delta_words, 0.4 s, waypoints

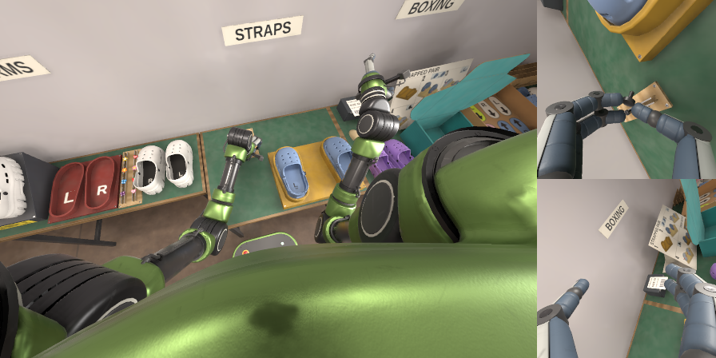R 362 400 541, 51 26 82, 59 58 -56, 105, tips 0 -62 145, 12 60 147, -12 60 147. L -59 738 492, 33 70 64, -44 71 -55, 8, tips 0 15 129, 12 -13 131, -12 -8 130. Base. Camera 1620, 0 92 40, 100 0 0

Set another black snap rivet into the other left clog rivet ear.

R right 0 tipaway 0 open 1t500501500i500500500m500500500 L right 41 up 15 near 104 tipnear 19 ccw 20 tipright 37 close 2t500499499i500501499m500500500
